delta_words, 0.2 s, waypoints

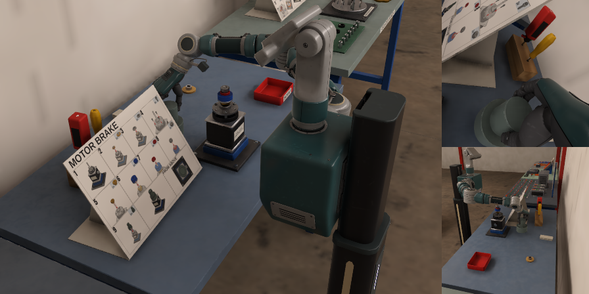R -185 931 1545, -1 100 -1, -84 -1 -55, 49, tips 14 14 125, 24 79 125, 5 78 125, -10 42 56, -22 42 51. Base. Camera 1803, -1 57 82, 100 2 0

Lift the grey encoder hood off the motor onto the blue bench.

R right 1 down 11 away 1 tipaway 0 close 15t508561469i497466489m500468487r500500500l501499501 B500500500
